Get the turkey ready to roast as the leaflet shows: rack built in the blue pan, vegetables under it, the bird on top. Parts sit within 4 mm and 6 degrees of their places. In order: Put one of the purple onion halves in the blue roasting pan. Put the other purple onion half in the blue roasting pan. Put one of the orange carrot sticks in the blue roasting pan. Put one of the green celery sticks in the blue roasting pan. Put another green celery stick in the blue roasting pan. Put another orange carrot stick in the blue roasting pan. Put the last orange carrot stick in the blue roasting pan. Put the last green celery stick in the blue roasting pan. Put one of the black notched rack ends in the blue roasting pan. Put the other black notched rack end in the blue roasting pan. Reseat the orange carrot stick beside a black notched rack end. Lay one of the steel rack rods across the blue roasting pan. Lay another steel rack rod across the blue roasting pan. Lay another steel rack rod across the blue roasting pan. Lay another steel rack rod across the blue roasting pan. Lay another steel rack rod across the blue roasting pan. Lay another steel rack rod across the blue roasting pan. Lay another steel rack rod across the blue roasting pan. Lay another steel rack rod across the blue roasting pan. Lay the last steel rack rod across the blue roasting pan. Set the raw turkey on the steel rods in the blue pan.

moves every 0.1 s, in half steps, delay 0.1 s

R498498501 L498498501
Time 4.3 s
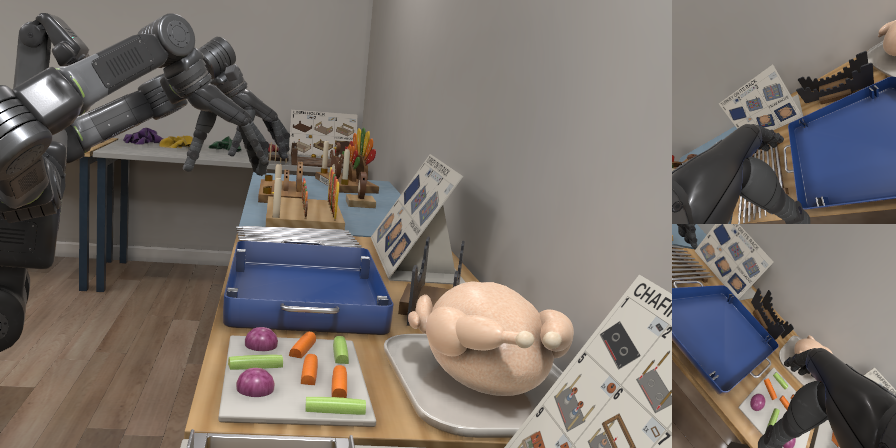C512 R454544556500600500594500533096t515488623i521606624m504606625r487607622l472604602e391529490 L459549653500600500406500466096t515512623i521394624m504394625r487393622l472396602e392526707

R497490502 L496490500e511516498
R494476501e486470499 L496474500e527534491
R494462501e478450499 L496464500e535540481
R497462502e481448500 L497466502e533540473
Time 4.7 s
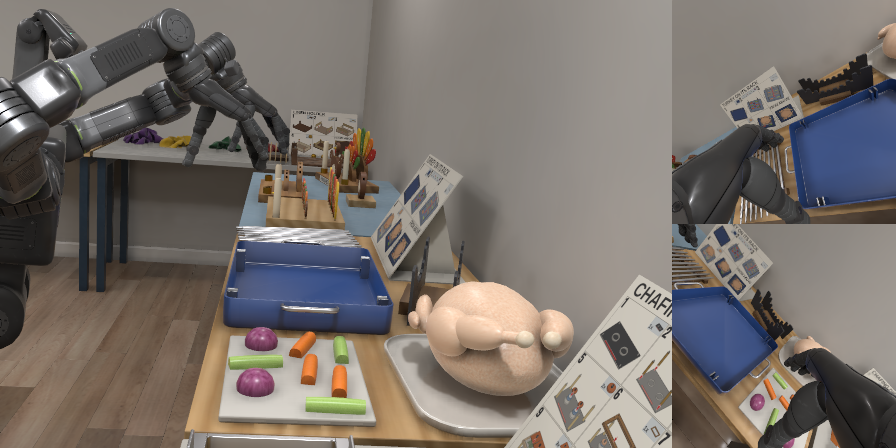C512 R454541556500600500594500534096t515488623i521606624m504606625r487607622l472604602e390527490 L459546653500600500406500466096t515512623i521394624m504394625r487393622l472396602e395529706

R501478502e489464502 L499480503e532546471
Re494484501 L502496503e527546475
Le514524485
R499498503
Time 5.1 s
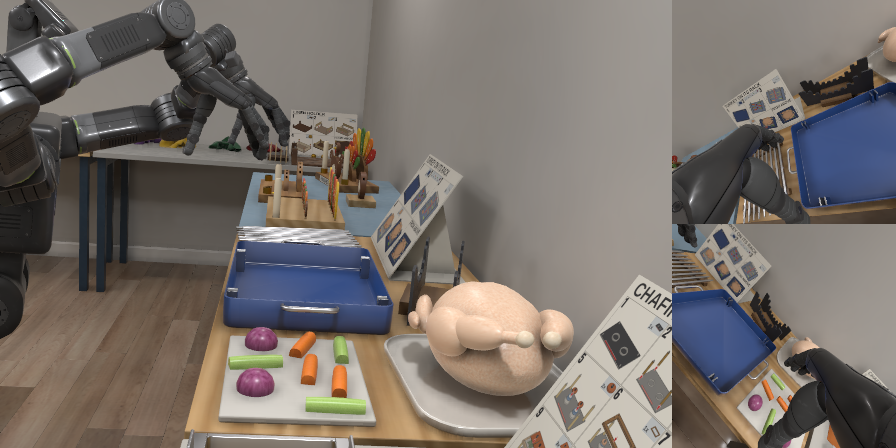C512 R454538556499600500594501533096t515488623i521606624m504606625r487607622l472604602e387518490 L459543653500600500406500466096t515512623i521394624m504394625r487393622l472396602e401538701

hold
hold
hold
Rr500499500
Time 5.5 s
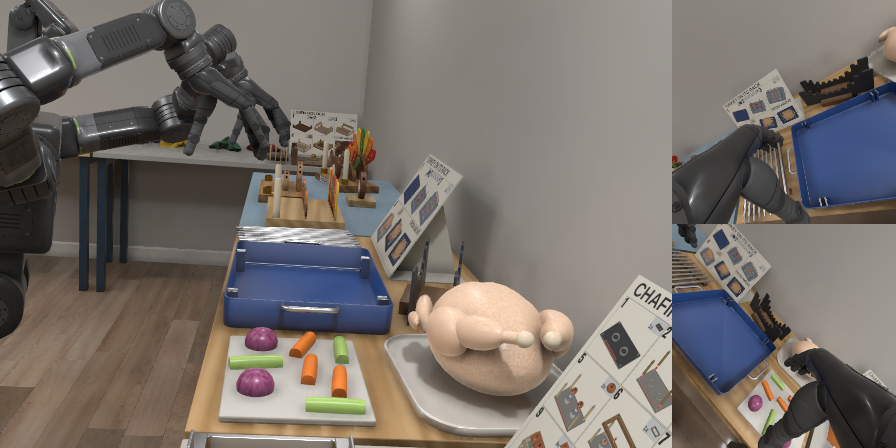C512 R454538556500600500594500533096t515488623i521606624m504606625r487607622l472604602e387518490 L459543653500600500406500466096t515512623i521394624m504394625r487393622l472396602e401539701

Ri501500500m501500500r500482501l500495503
Ri502500500r501452490l503467506
Rm502500500r502437461l507440489
Ri502500500r502455449l507442460
Rr502481459l502469454
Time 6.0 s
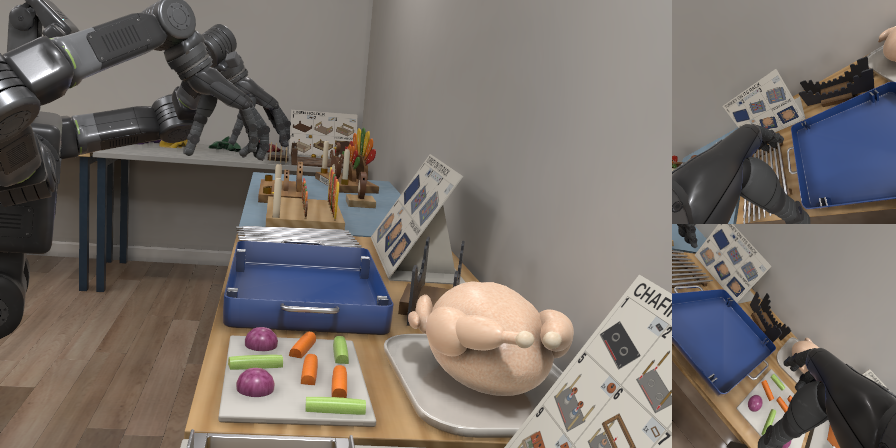C512 R454538556500600500594500533096t515488623i523605624m505606625r488559611l476571608e387518490 L459543653500600500406500466096t515512623i521394624m504394625r487393622l472396602e401539701

Rr501497482l501494468
Rr500499496l501500491
Rr500500495l501500496 L497498502
L491498512500502500500e492498514
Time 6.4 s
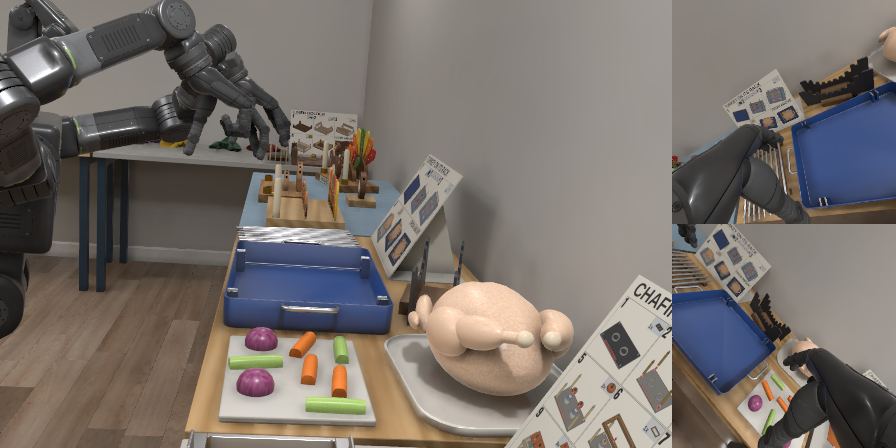C512 R454538556500600500594500533096t515488623i524605624m506606625r490540570l478539562e387518490 L459543653500600500406500466096t515512623i521394624m504394625r487393622l472396602e401539701

Rl500500498 L481498526500506500500e480488533
Rl500500499 L463496551500510500500e456476566
L447494572499514498500e434472591
L436496588499516498500e413472599
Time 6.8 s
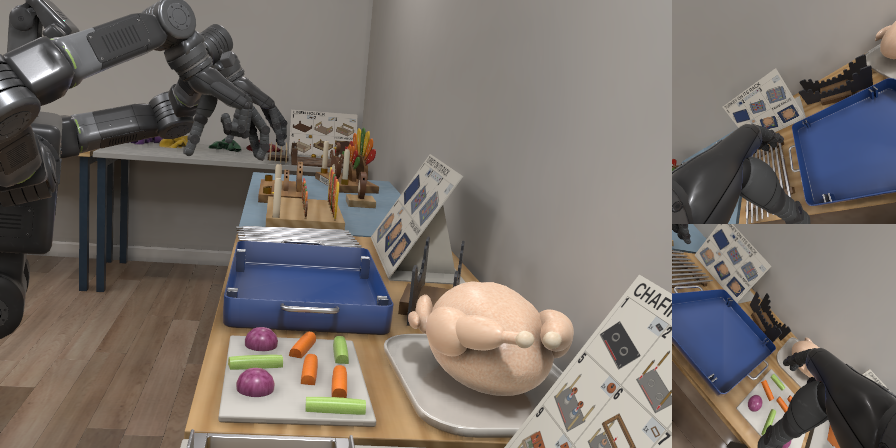C512 R454538556500600500594500533096t515488623i524605624m506606625r490540566l479539560e387518490 L455543658500600501405500470096t515512623i521394624m504394625r487393622l472396602e397536708

L432496593500518500500e398474599
L430498594498520501500e403496587
L434494591498520501500e413520573
L433496594498518501500e412532567
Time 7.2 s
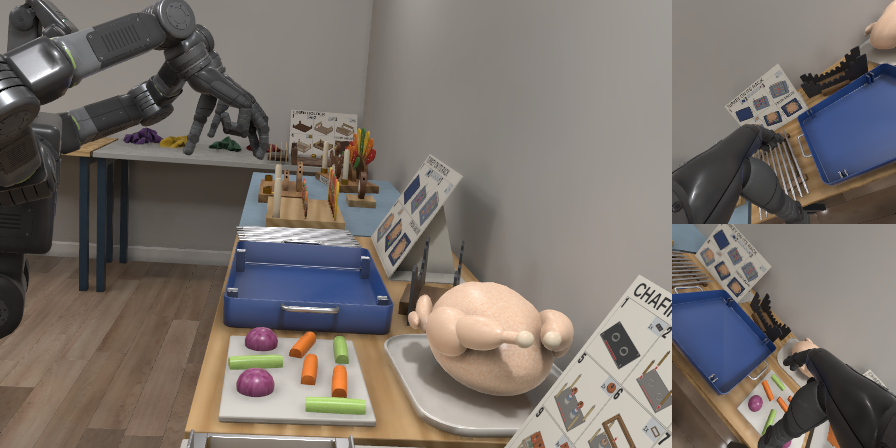C512 R454538557500600500594500533096t515488623i524605624m506606625r490540566l479539559e387519490 L442542676501600500402501482096t515512623i521394624m504394625r487393622l472396602e377533728

L435498593501518502500e411532558
L433496594501518502500e411528549
L432496593500520500500e408528541
L436496588498518501500
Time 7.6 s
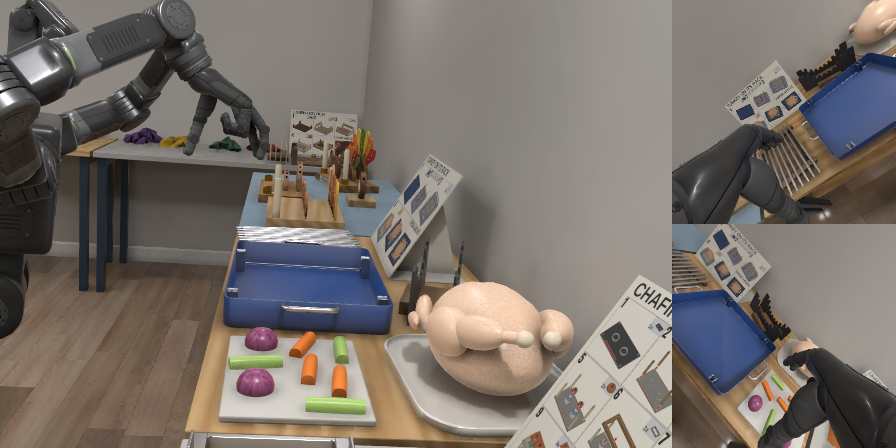C512 R454538556500600500594500533096t515488623i524605624m506606625r490540566l479539559e387519490 L428542695500600500400500496096t515512623i521394624m504394625r487393622l472396602e359539740

L440498583500516500500
L457498564500512500500
L470498544501508502500
L486498520501504502500
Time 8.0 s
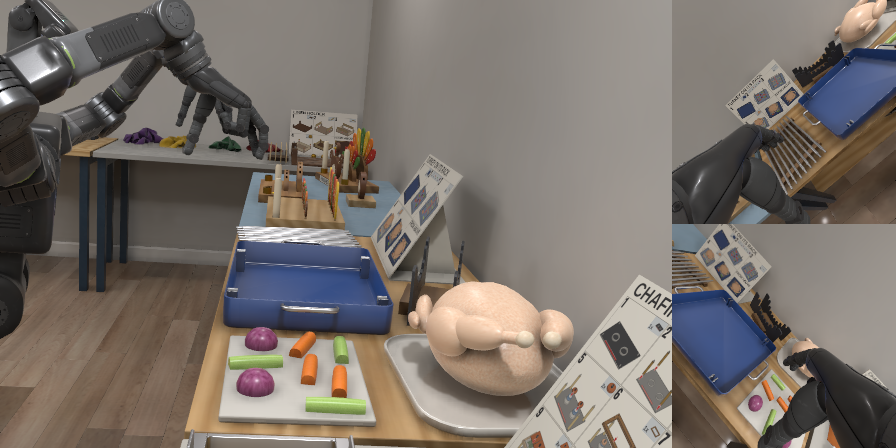C512 R453538557500600500594500534096t515488623i524605624m506606625r490540566l479539559e387519490 L416541712501600500400501507096t515512623i521394624m504394625r487393622l472396602e343544746

L497498507
hold
hold
hold
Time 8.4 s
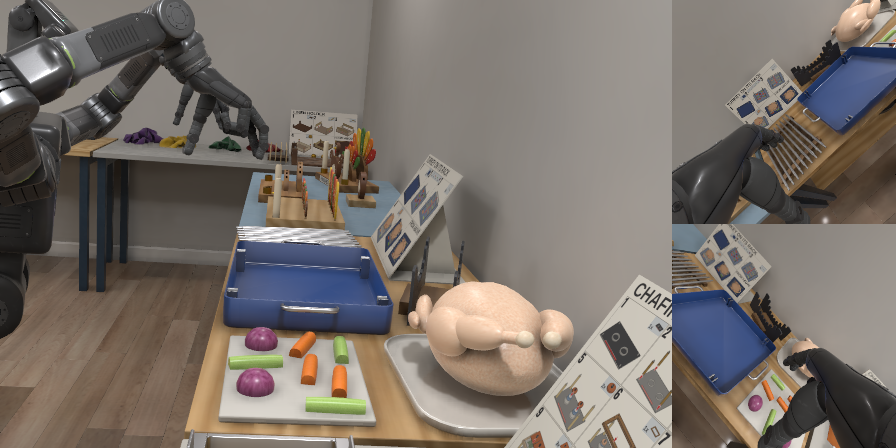C512 R454538556500600500594500533096t515488623i524605624m506606625r490540566l479539559e387519490 L415541714500600500400500509096t515512623i521394624m504394625r487393622l472396602e340545746

hold
R499498503503500501500
R501500506507502500500
R502500511513506502500e496502498
R502502515518508503500e492500498
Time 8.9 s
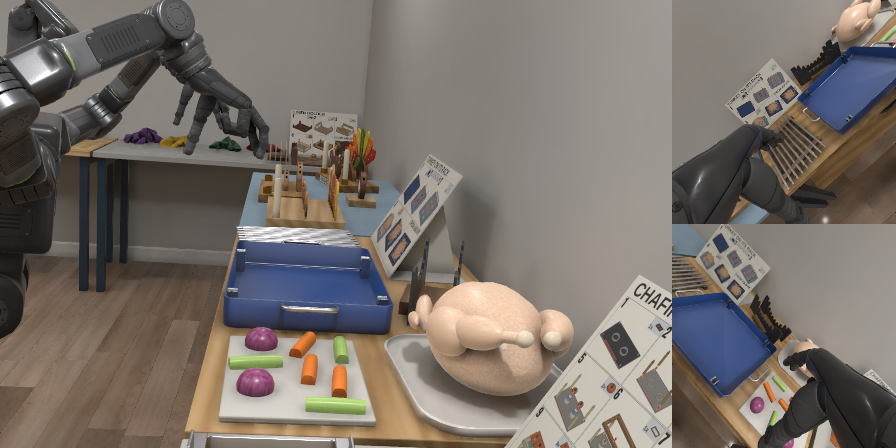C512 R454538558500600503595499533096t515488623i524605624m506606625r490540566l479539559e387519490 L415541714500600500400500509096t515512623i521394624m504394625r487393622l472396602e341545746

R501500521524508504500e491504496
R499500526532510506500e491508494
R501498529538514509500e490510492
R503496531542516512500e490510492
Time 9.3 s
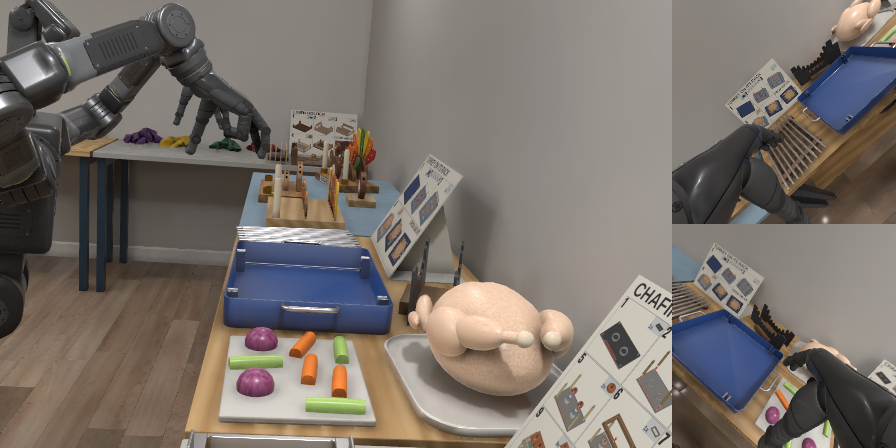C512 R454538563496597522597498526096t515488623i524605624m506606625r490540566l479539559e385520489 L415541714500600500400500509096t515512623i521394624m504394625r487393622l472396602e341545746

R503494536548518513500e490514492
R504486537556522515500e487516489
R506480536561524519500e487518489
R509474534568526524500e487520489
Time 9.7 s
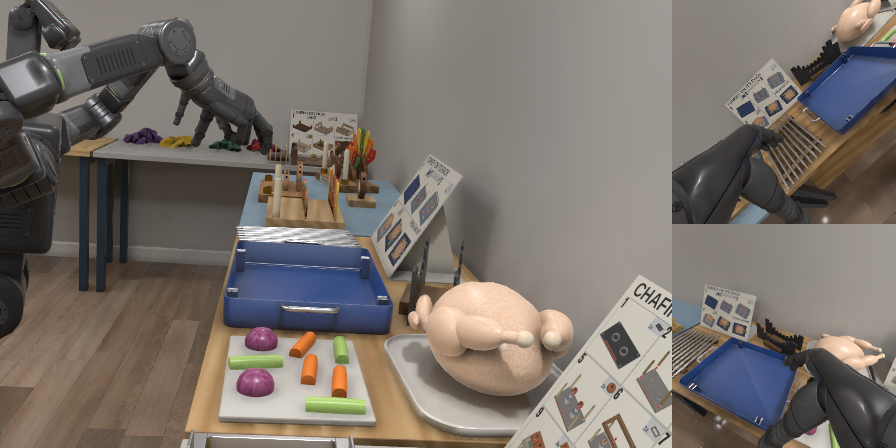C512 R454535571493582556599501511096t515488623i524605624m506606625r490540566l479539559e383522487 L415541714500600500400500509096t515512623i521394624m504394625r487393622l472396602e341545746

R511468530574526530500e487522489
R516460523579528534500e486524488
R522454513584530538500e486524488
R527448502590530541500e487528487
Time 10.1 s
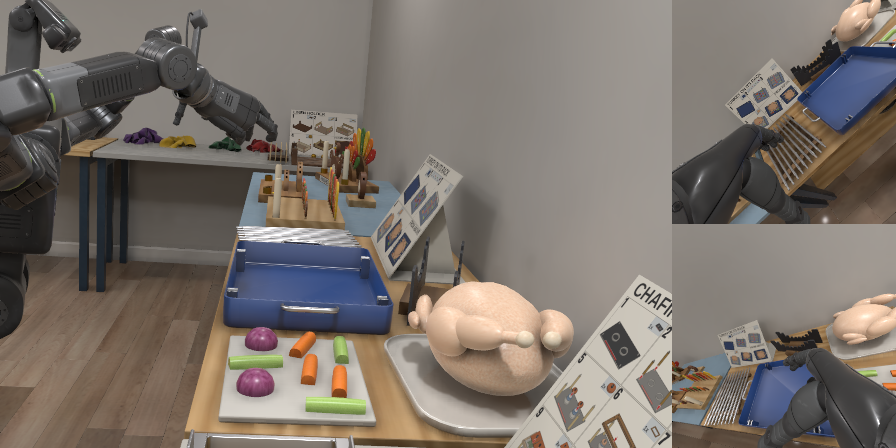C512 R457527578494540591598521497096t515488623i524605624m506606625r490540566l479539559e380527485 L415541714500600500400500509096t515512623i521394624m504394625r487393622l472396602e341545746

R530440491598530546500e488530488
R531432479604526552500e494534490
R531426467609520556500e498536489
R531424458611512557500e504536491
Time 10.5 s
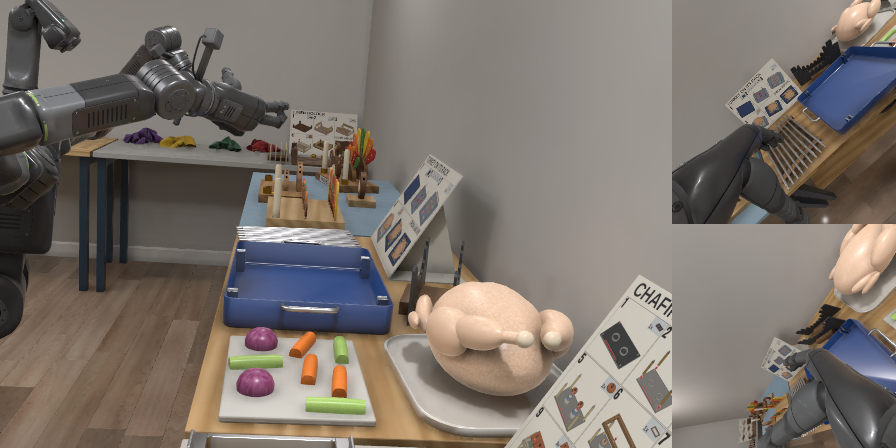C512 R464511576511471595584554506096t515488623i524605624m506606625r490540566l479539559e378533483 L415541714500600500400500509096t515512623i521394624m504394625r487393622l472396602e341545746

R528426450615506559500e510538494
R531434444616500561500
R532448441616494561500
R534466440617488562500e525538499
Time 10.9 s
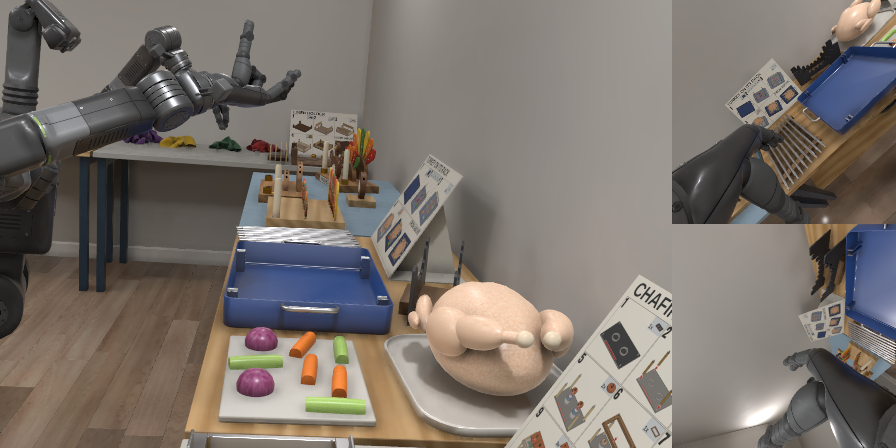C512 R471495563539421547558561554096t515488623i524605624m506606625r490540566l479539559e380540481 L415541714500600500400500509096t515512623i521394624m504394625r487393622l472396602e341545746

R535480442622482562500e526532501
R534492449622478562500e530528503
R531502463621474560500e535530504
R527506479620468559500e542528507
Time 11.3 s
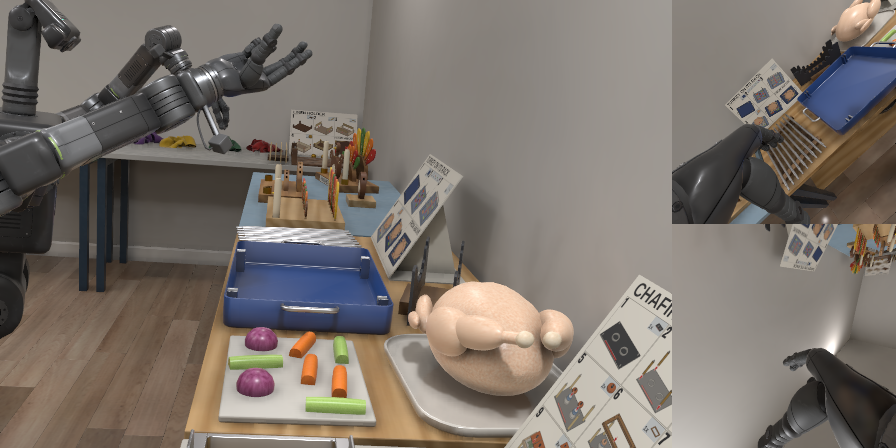C512 R480492549573433487529513595096t515488623i524605624m506606625r490540566l479539559e385547481 L415541714500600500400500509096t515512623i521394624m504394625r487393622l472396602e341545746

R522506498616464556500e548522513
R520504514619460557500
R524508528619458561500
R534522540613462567500e570502530 Le501500502
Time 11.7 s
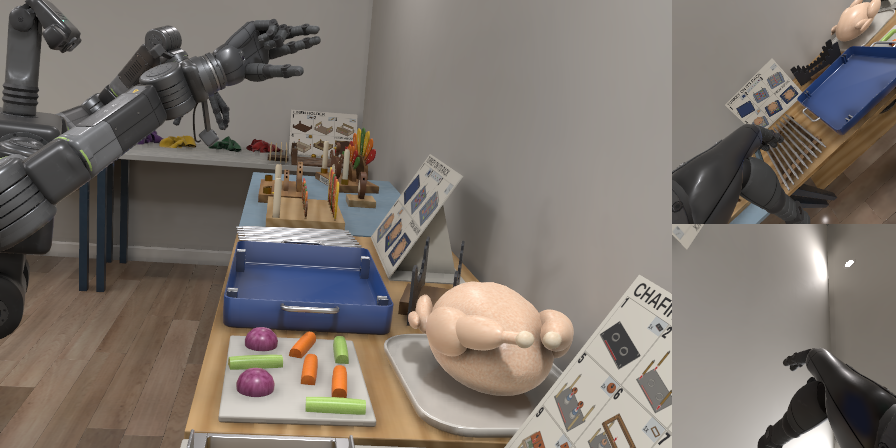C512 R485496548596489475514443581096t515488623i524605624m506606625r490540566l479539559e395552484 L415541714500600500400500509096t515512623i521394624m504394625r487393622l472396602e341545746

R543540551599472571500
R542552561581482572500
R531558567565488573500
R516550570554494570500e562470544
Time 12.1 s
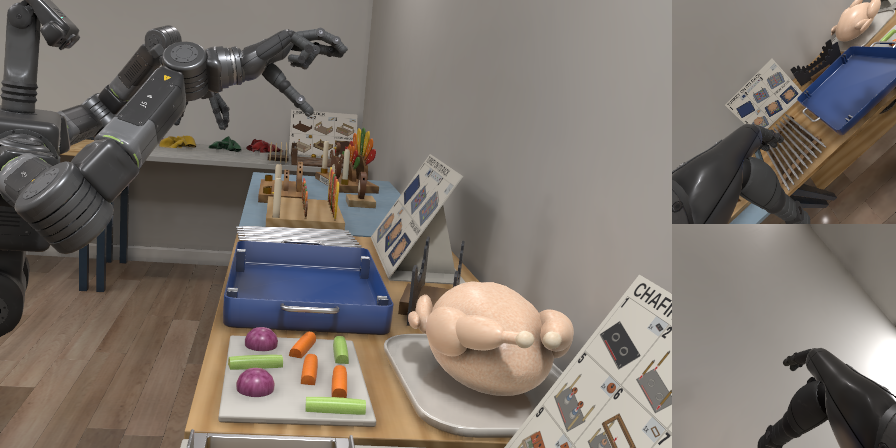C512 R493507560589546505542416534096t515488623i524605624m506606625r490540566l479539559e411553492 L415541714500600500400500509096t515512623i521394624m504394625r487393622l472396602e341545746

R501542567546500568500
R486534562539506565500e504404519 Le503500501
R476532557532510560500e496402516
R468528540528520562500e494402520 Le495496503
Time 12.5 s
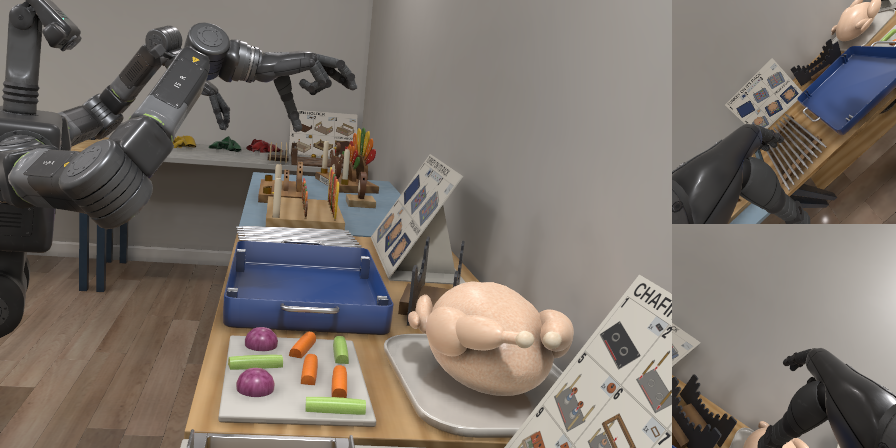C512 R493517575561575524575435513096t515488623i524605624m506606625r490540566l479539559e422546501 L415541714500600500400500509096t515512623i521394624m504394625r487393622l472396602e341545746

R464526526521526562500e499420526
R468522501508528549500e495434522
R475530473498528539500e486454508
R481532449491528531500e483470499
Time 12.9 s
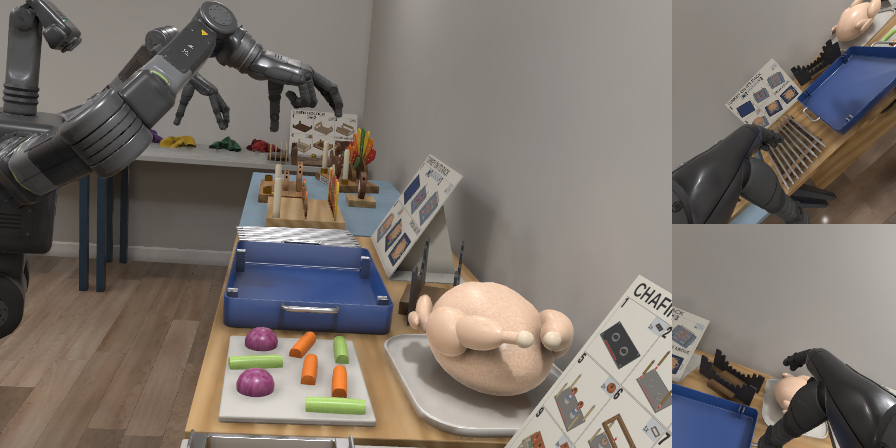C512 R485524578532591526595469490096t515488623i524605624m506606625r490540566l479539559e420529505 L415541715500600500400500509096t515512623i521394624m504394625r487393622l472396602e341545746

R483534433486528527500e480478494
R484534428484526524500e479486489
R485532432486522523500e478490487
R484528439488520519500e481494488
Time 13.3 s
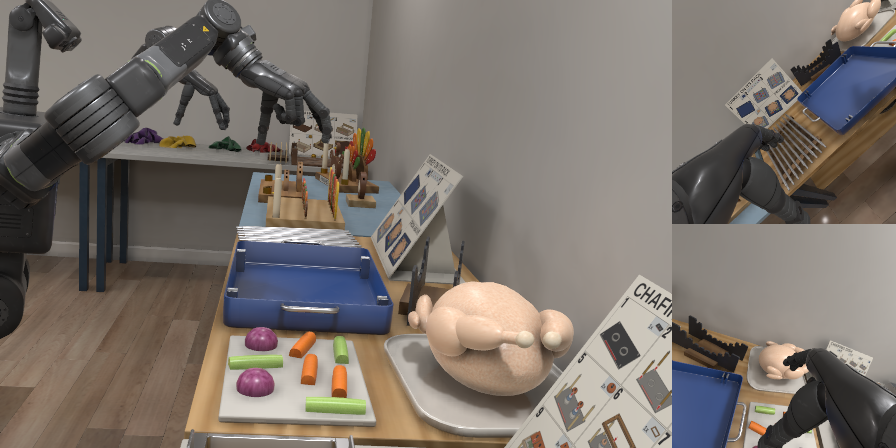C512 R481532565518598512595486474096t515488623i524605624m506606625r490540566l479539559e416524503 L415541714500600500400500509096t515512623i521394624m504394625r487393622l472396602e340545746

R483524445490518518500e484496489
R483520449490516515500e485496490
R484516458492514514500e489496493
R484512465493512511500e493498497
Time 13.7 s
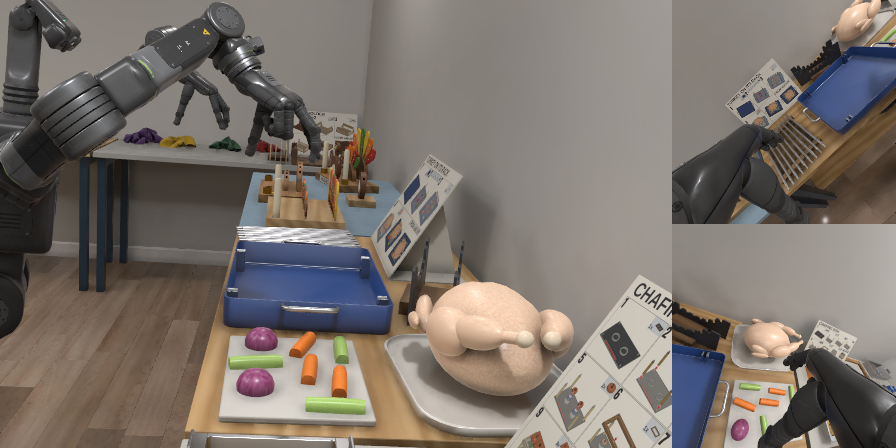C512 R478537553507600504593495462096t515488623i524605624m506606625r490540566l479539559e412523500 L415541714500600500400500509096t515512623i521394624m504394625r487393622l472396602e340545746

R488508472495510510500e493496497
R490508480495506508500e493498497
R494504487498504504500e496500498
R497502495499502503500e497498499
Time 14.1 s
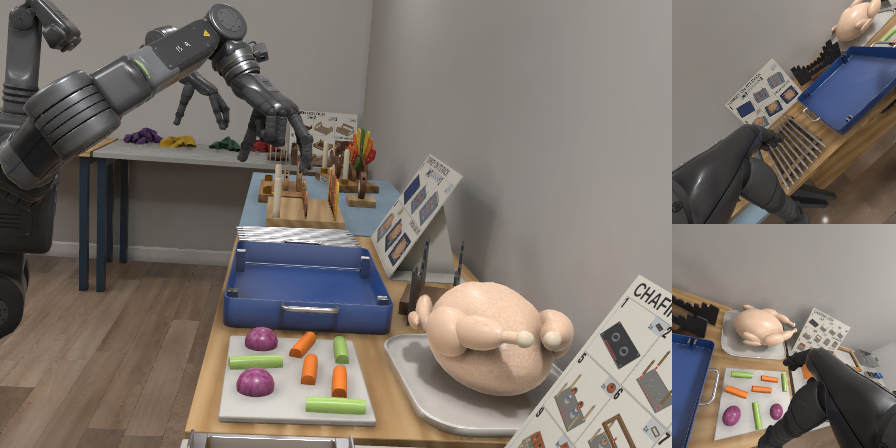C512 R475539548501600500590500457096t515488623i524605624m506606625r490540566l479539559e411523499 L415541714500600500400500509096t515512623i521394624m504394625r487393622l472396602e340545746

Re501498502
hold
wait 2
R497498499
R497500499t500502501i500495501m500498500
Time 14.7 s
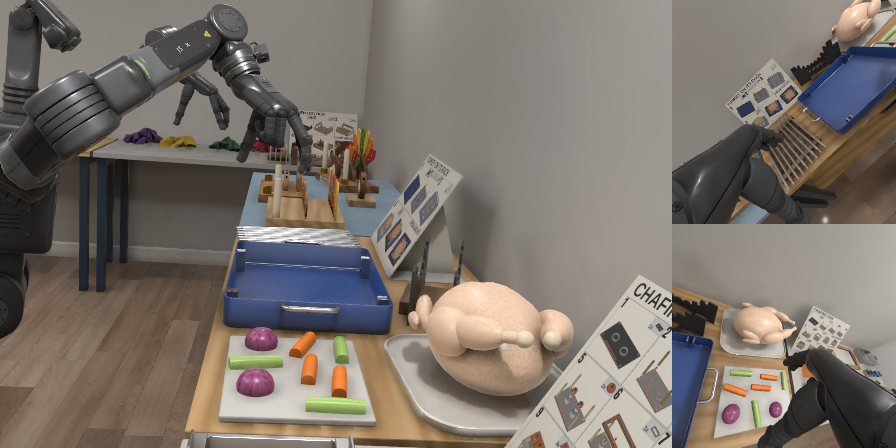C512 R475539547500600500590500456096t515488623i524605624m506606625r490540566l479539559e410523499 L415541714500600500400500509096t515512623i521394624m504394625r487393622l472396602e340545746

R497510499499498498500t500507501i500489501m500492500
R500528500500496500500t500511501i500486501m500488500
R500556500500494500500t500512501i500494500m500488500
R500582500500490500500t500505500i500496500m500495500
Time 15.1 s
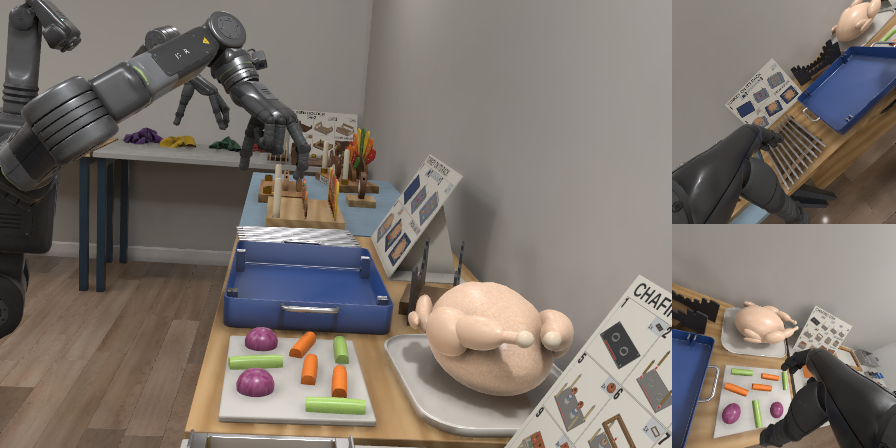C512 R475543547500600500591500458083t515496624i524593626m506597625r490540566l479539559e410525498 L415541714500600500400500509096t515512623i521394624m504394625r487393622l472396602e340545746

R499600498500488500500t500505500i500498500m500495500
R499606498500486500500t500506500i500496500r500500499e485556472
R497610499500486500500t500502500i500499500m500499500r500501500e483552475
R498612501500486500500t500506500i500498500m500498500e483556475
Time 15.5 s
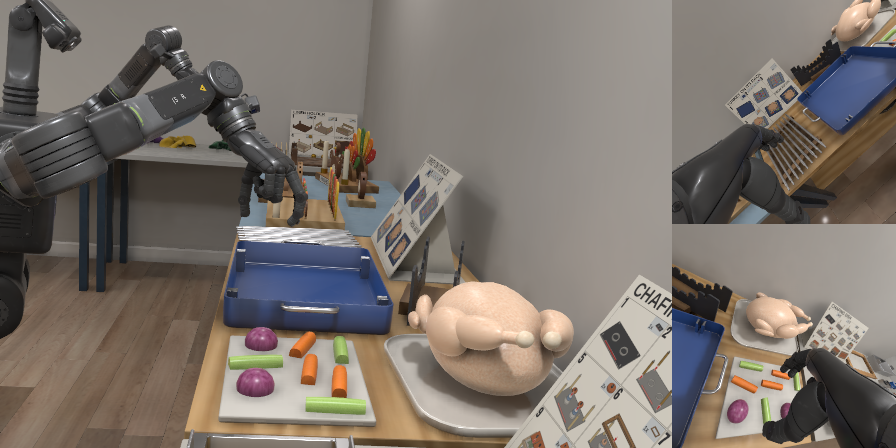C512 R475564547500600500594500466071t515504624i524590626m506591625r490540566l479539559e409535493 L415541714500600500400500509096t515512623i521394624m504394625r487393622l472396602e340545746

R498610501500488500500t500499500i500501500m500499500r500500501e485556479
R498606501502488499500m500499500
R497604499502488499500
R499598498500488500500
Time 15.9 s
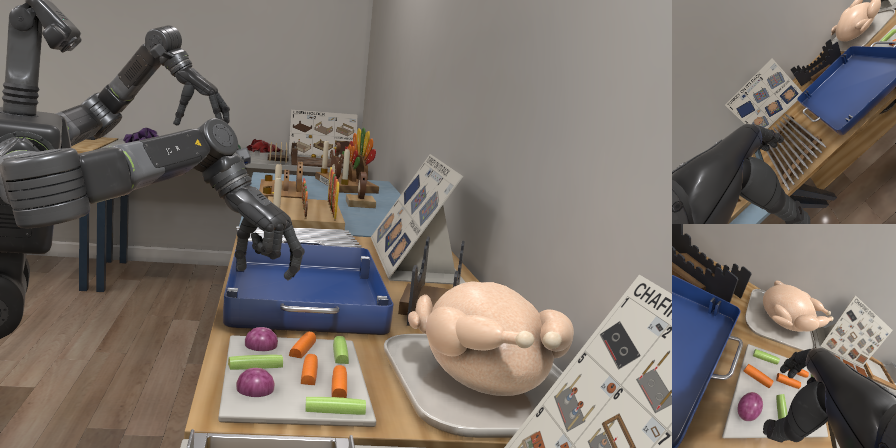C512 R475587547500600500597500475071t515504624i524590626m506590625r490540567l479539559e406546489 L415541714500600500400500509096t515512623i521394624m504394625r487393622l472396602e340545746

R499576498499490498500
R498550501499494498500
R498522501
R498506501500498500500
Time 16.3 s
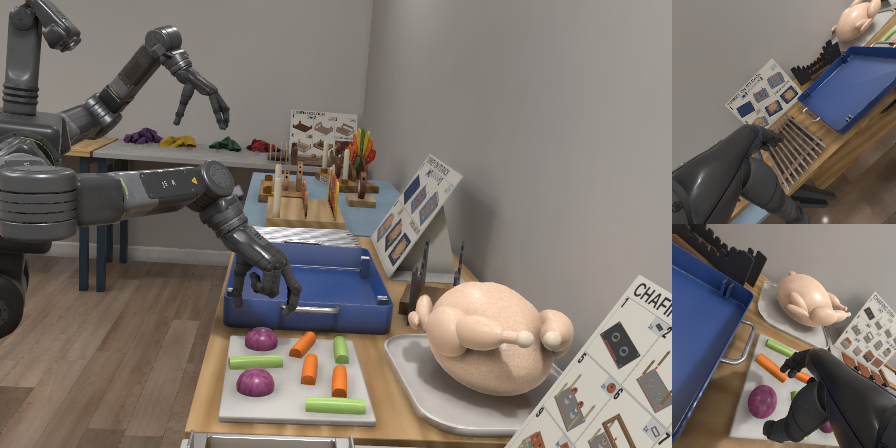C512 R475602547500600499598500481071t515504624i524590626m506590625r490540567l479539559e403551488 L415541714500600500400500509096t515512623i521394624m504394625r487393622l472396602e340545746

R500498500
hold
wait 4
R499496503
hold
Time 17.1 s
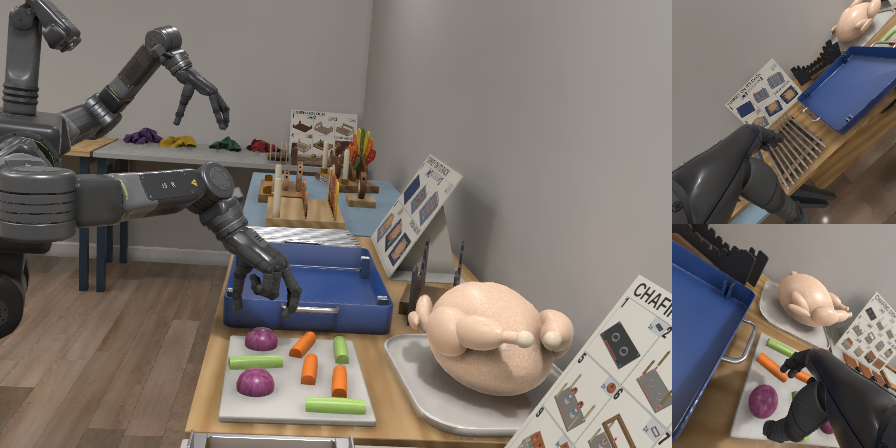C512 R475602547500600499598500481071t515504624i524590626m506590625r490540567l479539559e403551487 L415541714500600500400500509096t515512623i521394624m504394625r487393622l472396602e340545746

hold
hold
R499508498
R499520498
R502538499503502501500
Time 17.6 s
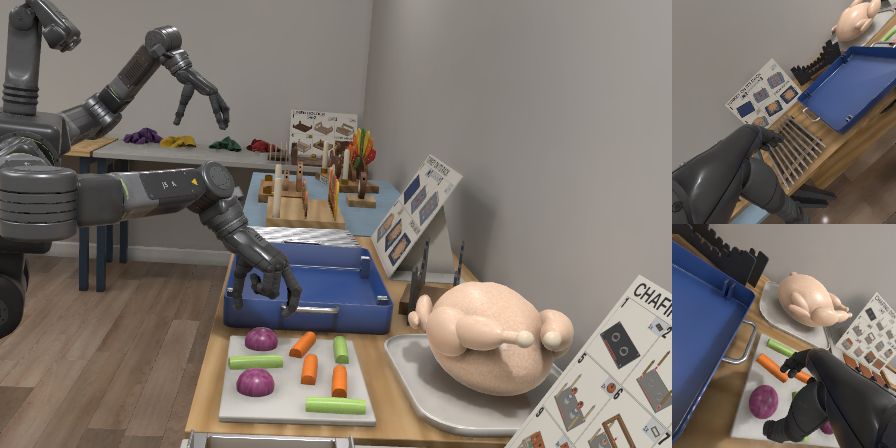C512 R475602547500600499598499482071t515504624i524590626m506590625r490540567l479539559e403551488 L415541714500600500400500509096t515512623i521394624m504394625r487393622l472396602e340545746

R502548499
R500548500
R500542500
R500530500
